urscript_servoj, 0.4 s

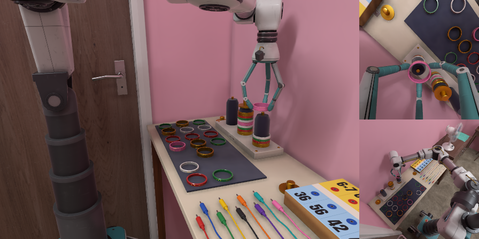R joints 86 30 -94 88 86 -84 -47, 640 -121 167, -1 0 -100, -26 96 0, 53, tips 0 -32 199, 29 17 199, -28 16 199. Torso joints 427. Base. Camera 170 -869 416, 23 92 -32, 97 -25 -4
servoj([1.4928, 0.5268, -1.6402, 1.5421, 1.4998, -1.4606, -0.8143])
rq_move(178)
set_thumb([0.000, -0.032, 0.199])
set_index([0.029, 0.017, 0.199])
set_middle([-0.028, 0.016, 0.199])
set_torso([0.427])
set_base([0.000, 0.000, 0.0000])

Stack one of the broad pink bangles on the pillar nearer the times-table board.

servoj([1.4900, 0.5111, -1.6404, 1.5145, 1.4919, -1.4546, -0.8244])
rq_move(199)
set_thumb([0.000, -0.022, 0.197])
set_index([0.014, 0.008, 0.195])
set_middle([-0.013, 0.008, 0.195])
set_base([0.000, 0.000, 0.0002])
